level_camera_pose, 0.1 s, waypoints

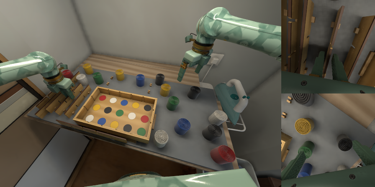R 233 323 395, -1 100 -1, 86 1 50, 110. L -384 441 355, -1 100 -1, 97 1 -25, 18. Base. Camera 491, 0 76 65, 100 0 0
R558581349499600499586501550110 L404610339499600499597501475018 B500500500

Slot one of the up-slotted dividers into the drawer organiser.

R558581349500600500586500551110 L404612339500600500597500475018
